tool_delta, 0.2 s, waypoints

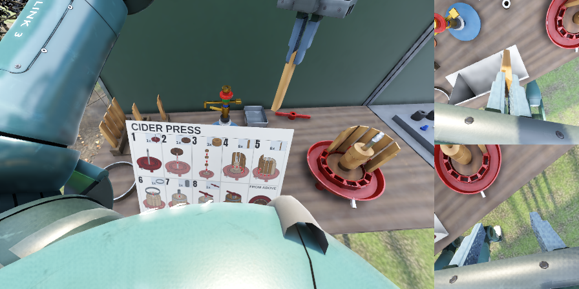R 478 224 65, 10 96 25, 93 0 -37, 66. L 163 135 351, 0 100 1, 74 0 -68, 7. Base. Head 22 50. Camera 536, 0 77 64, 100 0 0

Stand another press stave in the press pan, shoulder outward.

R500500500 L500500500500500500494 B501498500 E500500
